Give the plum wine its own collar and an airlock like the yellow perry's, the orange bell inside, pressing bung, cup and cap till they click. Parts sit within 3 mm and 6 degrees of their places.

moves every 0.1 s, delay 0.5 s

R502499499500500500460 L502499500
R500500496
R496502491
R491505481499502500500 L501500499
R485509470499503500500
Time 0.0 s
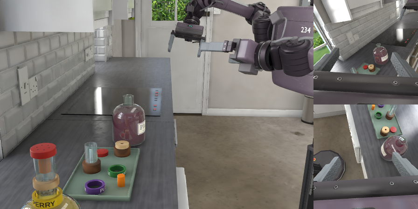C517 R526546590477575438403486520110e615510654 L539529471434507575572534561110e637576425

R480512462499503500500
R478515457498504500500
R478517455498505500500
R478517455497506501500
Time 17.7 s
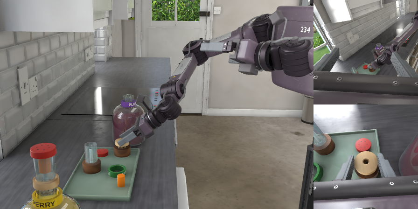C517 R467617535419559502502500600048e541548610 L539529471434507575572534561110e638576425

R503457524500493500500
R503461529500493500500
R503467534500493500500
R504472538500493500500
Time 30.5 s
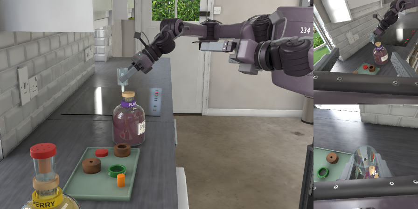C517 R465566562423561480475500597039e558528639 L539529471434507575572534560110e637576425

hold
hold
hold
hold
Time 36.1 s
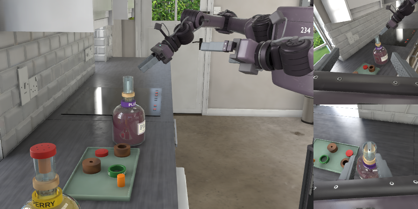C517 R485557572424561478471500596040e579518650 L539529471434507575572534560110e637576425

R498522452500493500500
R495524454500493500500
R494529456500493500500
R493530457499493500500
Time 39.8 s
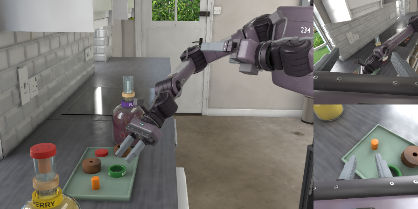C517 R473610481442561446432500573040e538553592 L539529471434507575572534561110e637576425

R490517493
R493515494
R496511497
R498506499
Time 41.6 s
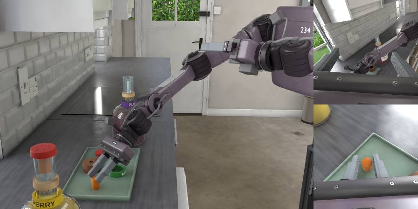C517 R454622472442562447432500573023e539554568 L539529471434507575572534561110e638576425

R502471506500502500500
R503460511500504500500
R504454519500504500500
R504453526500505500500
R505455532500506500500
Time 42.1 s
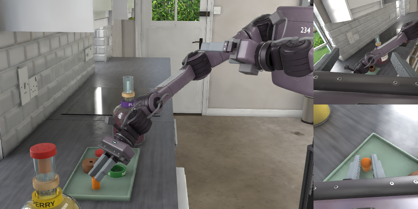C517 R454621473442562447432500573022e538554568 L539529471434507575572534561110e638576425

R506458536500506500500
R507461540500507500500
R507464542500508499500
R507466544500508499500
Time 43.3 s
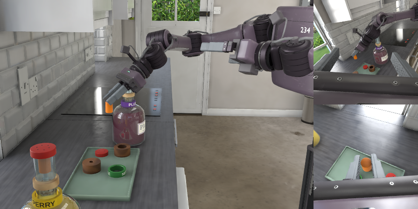C517 R460573512430561463454500589022e538538609 L539529471434507575572534561110e637576425

R510487553500506500500
R510490551500505499500
R509493547500504500500
R508497537500503500500
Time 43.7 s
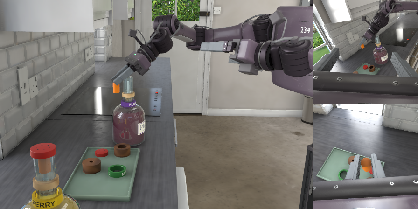C517 R463562535426561472465500594022e544533623 L539529471434507575572534561110e637576425

R506499526
R504500516501501500500
R503500509
R502500503500500500500
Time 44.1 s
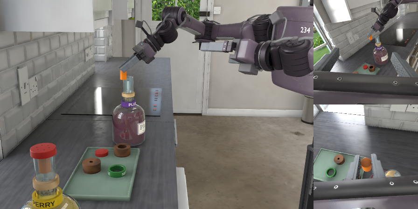C517 R467556558424562479474500596022e556528637 L539529471434507575572534560110e637576425

hold
R502499500
hold
hold
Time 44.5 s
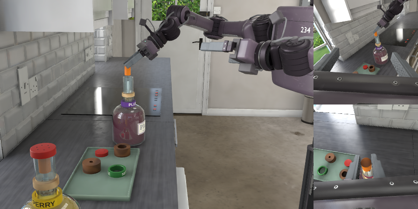C517 R469556570423562481476500597022e566524644 L539529471434507575572534560110e637576425

hold
R502499499
R502499498
hold
hold
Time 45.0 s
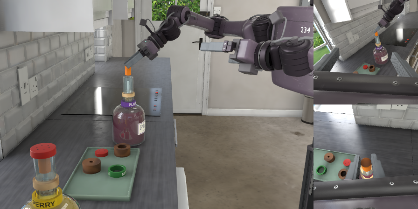C517 R470556572423562481477500597022e567523645 L539529471434507575572534561110e637576425

hold
R501501501
R501503501
R501507501
R502510500
R502512499
R501513499
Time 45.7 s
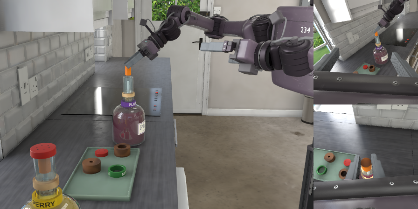C517 R470556571423562481477500597022e566523644 L539529471434507575572534561110e637576425

R501511500
R502507500
R502503500
hold
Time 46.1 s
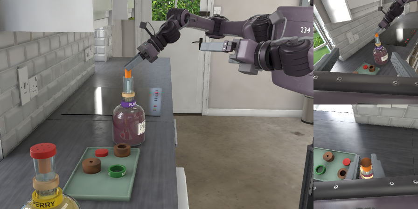C517 R470559572424562482477500597022e567523645 L539529471434507575572534561110e637576425

hold
hold
R501498500500500500538
hold
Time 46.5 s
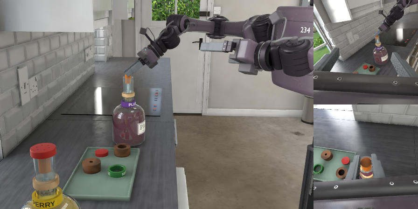C517 R469564571423562482477500597022e568524645 L539529471434507575572534561110e637576425

R502498499
hold
hold
hold
R501499500
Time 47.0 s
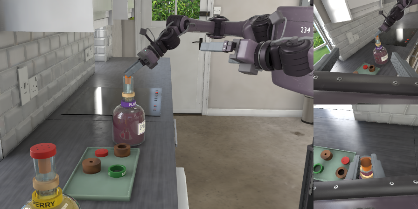C517 R469564572424562482477500597022e568524645 L539529471434507575572534561110e637576425

hold
hold
hold
R506494501
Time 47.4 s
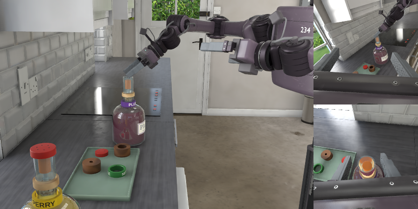C517 R470564571424562481477500597060e568524645 L539529471434507575572534561110e637576425

R511488502
R519480501500502500500
R525476498500503499500
R523482489500504499500
R517494479500504499500
R507510468500505498500e462513474
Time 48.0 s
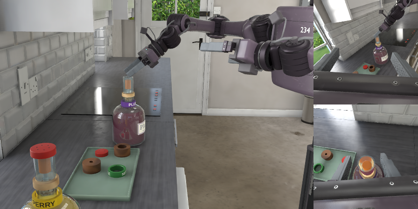C517 R471563572424562482477500597060e568523646 L539529471434507575572534561110e637576425

R499523462500507497500
R493531461500508497500e454518457
R490537463500509496500e459509455
R488538467500509496500e465500456
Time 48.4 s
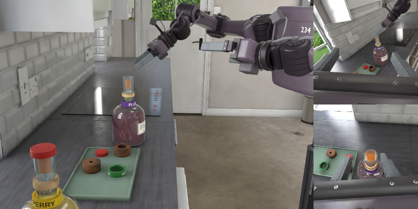C517 R480555569423562485481501598060e568522646 L539529471434507575572534560110e637576425

R487538470501509497500e470500457
R484540474500510497500e477509455
R483543476500510497500
R481546480500509497500
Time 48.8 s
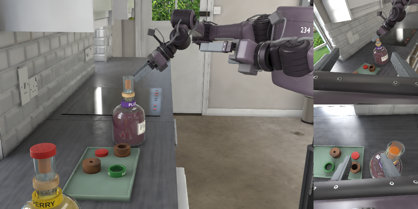C517 R478567553425566493492502600060e551529631 L539529471434507575572534561110e637576425

R479545483499508497500
R478545488499507497500
R479544493500506497500
R482537497500504498500
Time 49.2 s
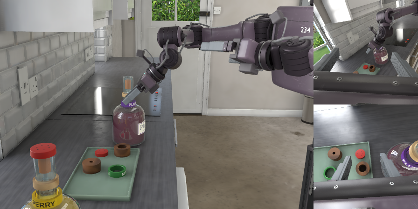C517 R471584540429570504507501600060e538531612 L539529471434507575572534561110e637576425

R485528500499503499500
R490519502
R494512503
R498505502
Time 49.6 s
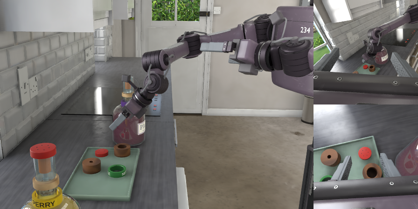C517 R461605532433573513519500598060e534538596 L539529471434507575572534561110e637576425

hold
R501499501
hold
hold
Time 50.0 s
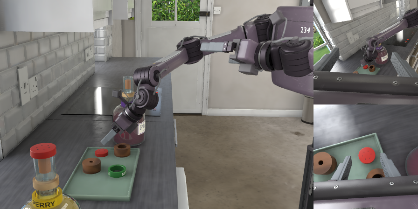C517 R455616532435574516523500597060e533542588 L539529471434507575572534561110e638576425

hold
R501499502
hold
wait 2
R499504502
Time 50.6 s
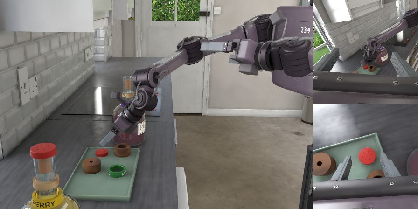C517 R454617532435574515523500597060e533543588 L539529471434507575572534561110e638576425

R496509503
R493515503
R490519503
R491518504
R493514503
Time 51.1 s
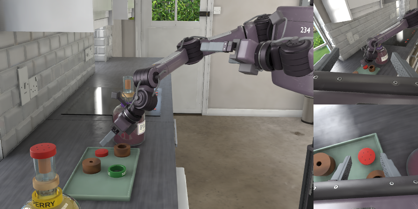C517 R454617532435574515523500597060e533543588 L539529471434507575572534561110e638576425

R496508502
R498504502
hold
R501500501
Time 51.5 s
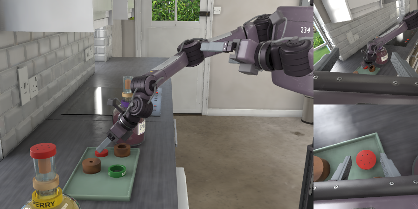C517 R450625533435574516523500597060e534545586 L539529471434507575572534561110e637576425

hold
hold
R501499501500500500473
hold
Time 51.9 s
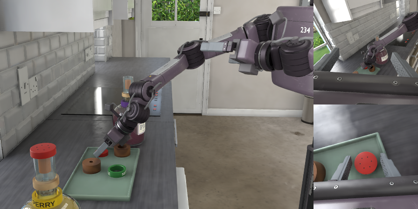C517 R448629534435574515523500597060e534546583 L539529471434507575572534561110e638576425

hold
hold
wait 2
R502498501
R502493500
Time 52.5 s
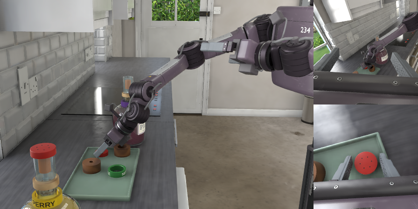C517 R448629534435574515523500597050e534546583 L539529471434507575572534561110e638576425

R501485500500499500500
R500472499500496500500
R500459498500493500500
R500451497500491500500
R500448497500489500500
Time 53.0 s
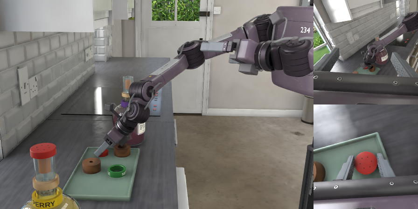C517 R448628534435574515523500597046e534546583 L539529471434507575572534561110e638576425

R501447499500487500500
R502447501500486500500
R504447504500485499500
R507448508500484499500
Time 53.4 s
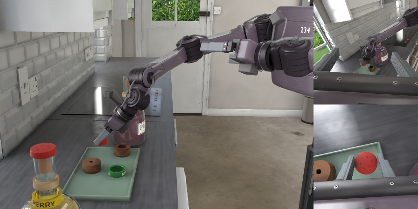C517 R448614533434574510515500599046e533541588 L539529471434507575572534561110e638576425

R511452515500484500500
R514456521500484500500
R516462527500485500500
R519470532499486500500
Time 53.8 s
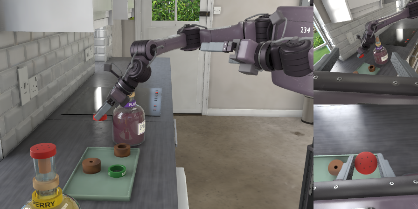C517 R448591532433574497495500600046e533531599 L539529471434507575572534561110e638576425

R522478537499487500500
R524485540500488500500
R524492541500489499500
R523498538500491499500
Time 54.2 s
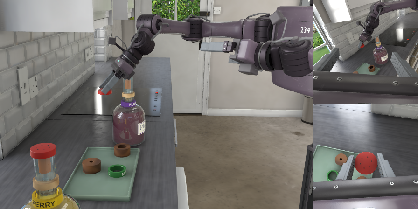C517 R453570540436574481470500596046e538523614 L539529471434507575572534561110e638576425

R519501530500494500500
R513501522500496500500
R508501514
R506501508
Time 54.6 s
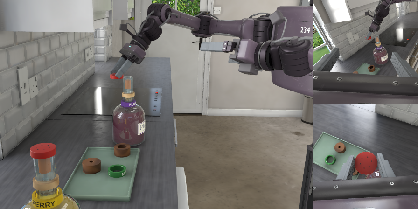C517 R462561557441574468452500588046e550521632 L539529471434507575572534560110e637576425

hold
hold
hold
hold
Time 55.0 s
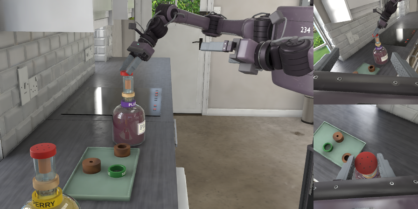C517 R469562570444574463445500583046e563521642 L539529471434507575572534560110e637576425

hold
hold
hold
R502499499
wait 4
R501501499
R501503499
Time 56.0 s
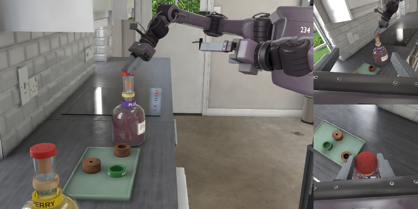C517 R470562571444574463445500584046e565521644 L539529471434507575572534561110e637576425

R501505500
R502507500
R502509500
R502511500
R502512500
R502514500
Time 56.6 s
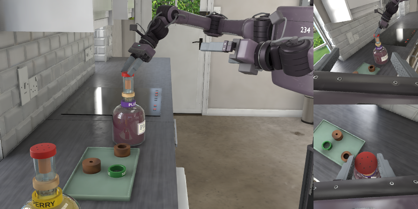C517 R469563571444574463445500584046e565521644 L539529471434507575572534561110e637576425

R501517500
R501518500501499498500
hold
hold
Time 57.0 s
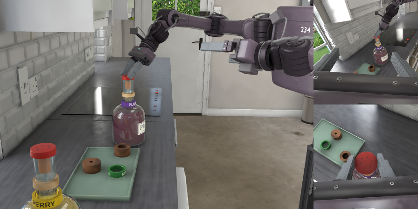C517 R469566571444574463445500584046e566521644 L539529471434507575572534561110e637576425

R502510500
R502504500
R502500500
R502497500
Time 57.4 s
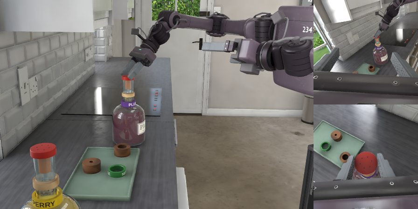C517 R470567571442572462445500584046e566522644 L540529471434507575572534560110e637576425

hold
R502496500
hold
hold
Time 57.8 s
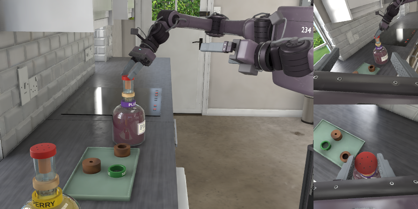C517 R469567571443573463445500583046e566522644 L539529471434507575572534561110e637576425

R502497499500500500514
R502498499
hold
hold
hold
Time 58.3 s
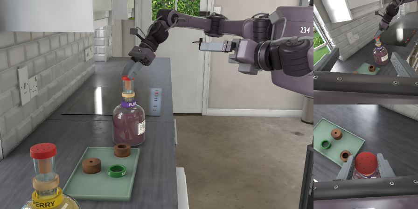C517 R469567571444574463445500583046e566522644 L539529471434507575572534561110e637576425

hold
R502500500
hold
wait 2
R505494502
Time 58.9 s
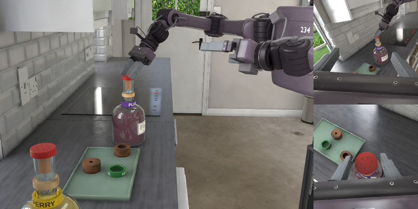C517 R469566571444574463445500583060e566522644 L539529471434507575572534561110e637576425

R509487504
R514475508
R519466511
R522463512
R521465511
R515473508
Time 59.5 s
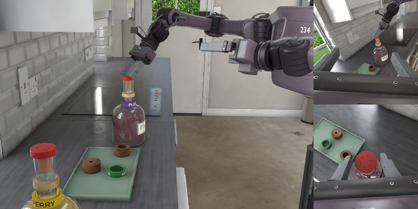C517 R470565571444574463445500583060e566521644 L539529471434507575572534561110e637576425

R509483505
R505493502
hold
hold
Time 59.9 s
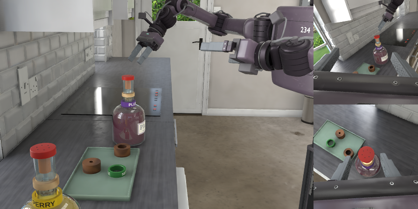C517 R477552576444574463445500583060e571520647 L539529471434507575572534560110e637576425

hold
hold
hold
hold
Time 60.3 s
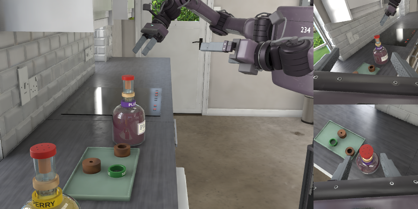C517 R481544579444574463445500583060e573519648 L539529471434507575572534561110e637576425

hold
hold
hold
hold
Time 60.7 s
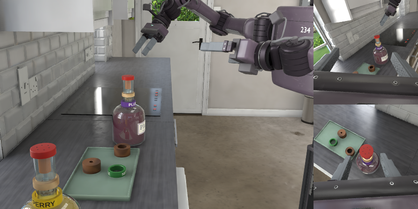C517 R482544579444574463445500583060e573519648 L539529471434507575572534561110e637576425

hold
hold
hold
hold
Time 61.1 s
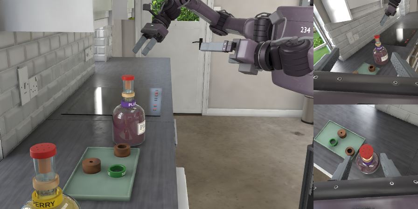C517 R481545579444574463445500583060e573519648 L539529471434507575572534561110e637576425

done
